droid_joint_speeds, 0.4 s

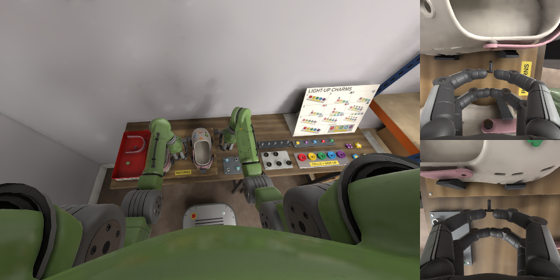R joints -3 0 26 82 140 141 134, 475 -117 44, -5 24 -97, 100 -1 -5, 10, tips 19 -13 131, 18 12 131, -18 6 131, -18 -6 131. L joints -3 -29 79 43 55 -119 45, 441 114 44, -7 -25 -96, -100 0 8, 10, tips 18 13 131, 18 -12 131, -18 -6 129, -18 6 130. Torso joints 757. Base. Head -5 60. Camera 99 -6 777, 50 -4 -87, -9 -100 0

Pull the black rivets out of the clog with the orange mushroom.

[-0.15, 0.17, -0.20, -0.16, -0.13, -0.43, 0.29, 1.00, 0.000, 0.000, 0.000, 0.000, 0.000, 0.000, 0.000, 0.000, 0.000, 0.000, 0.000, 0.000, -0.23, -0.02, -0.16, 0.14, -0.57, 0.25, 0.03, 1.00, 0.000, 0.000, 0.000, 0.000, 0.000, 0.000, 0.000, 0.000, 0.000, 0.000, 0.000, 0.000, 0.000, 0.000, 0.000, 0.000, 0.00, 0.00]
